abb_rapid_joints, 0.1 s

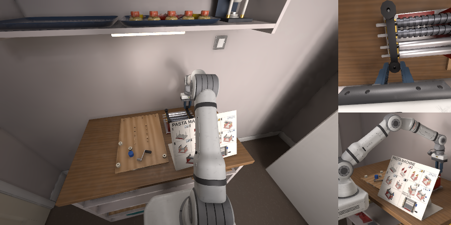R joints 12 50 70 0 61 168, 715 -142 999, 0 0 -100, -1 100 0, 26. Torso joints 569. Base. Camera 6 134 1608, 73 -14 -67, -18 -98 0
MoveAbsJ [12.1,49.6,69.5,-0.3,61.0,167.7], vmax, fine, tool0;
g_MoveTo 26.5;
Set_torso [569.2];
Set_base [0.0,0.0,0.0];

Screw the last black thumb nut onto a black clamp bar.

MoveAbsJ [12.0,49.6,69.5,-0.4,61.1,161.9], vmax, fine, tool0;
g_MoveTo 0.0;
Set_base [0.1,0.0,0.0];
